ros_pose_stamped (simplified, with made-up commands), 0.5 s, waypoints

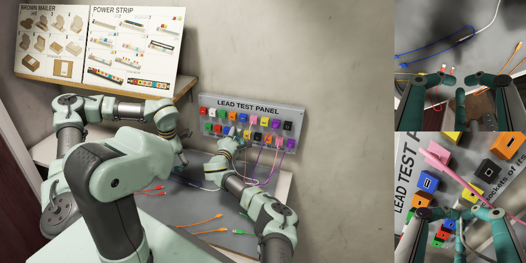R 705 212 176, 97 24 -4, -4 -2 -100, 3, tips 0 -8 132, 8 6 132, -8 5 132. L 433 320 142, -1 0 -100, 28 -96 -1, 18, tips 0 17 132, 15 -8 133, -15 -8 132. Base. Camera -78 -221 799, 65 52 -56, 60 -80 -6
right_pose: {position: {x: 0.7050, y: 0.2116, z: 0.1758}, orientation: {x: -0.569, y: 0.443, z: -0.429, w: 0.544}}
right_gripper: {position: 0.0025}
right_thumb: {thumb_x: 0.0000, thumb_y: -0.0084, thumb_z: 0.1315}
right_index: {index_x: 0.0079, index_y: 0.0062, index_z: 0.1322}
right_middle: {middle_x: -0.0077, middle_y: 0.0051, middle_z: 0.1315}
left_pose: {position: {x: 0.4332, y: 0.3204, z: 0.1421}, orientation: {x: -0.990, y: -0.141, z: 0.003, w: 0.002}}
left_gripper: {position: 0.0177}
left_thumb: {thumb_x: 0.0000, thumb_y: 0.0170, thumb_z: 0.1320}
left_index: {index_x: 0.0146, index_y: -0.0083, index_z: 0.1327}
left_middle: {middle_x: -0.0146, middle_y: -0.0085, middle_z: 0.1322}
base: {forward: 0.0000, left: 0.0000, turn_left: 0.000}

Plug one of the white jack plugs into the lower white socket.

right_pose: {position: {x: 0.7080, y: 0.2116, z: 0.1747}, orientation: {x: -0.569, y: 0.443, z: -0.429, w: 0.543}}
right_gripper: {position: 0.0118}
right_thumb: {thumb_x: 0.0000, thumb_y: -0.0176, thumb_z: 0.1326}
right_index: {index_x: 0.0149, index_y: 0.0081, index_z: 0.1322}
right_middle: {middle_x: -0.0147, middle_y: 0.0080, middle_z: 0.1326}
left_pose: {position: {x: 0.4336, y: 0.3206, z: 0.1421}, orientation: {x: -0.990, y: -0.141, z: 0.003, w: 0.002}}
left_gripper: {position: 0.0175}
left_index: {index_x: 0.0149, index_y: -0.0083, index_z: 0.1327}
left_middle: {middle_x: -0.0145, middle_y: -0.0086, middle_z: 0.1321}
base: {forward: 0.0001, left: 0.0001, turn_left: 0.000}
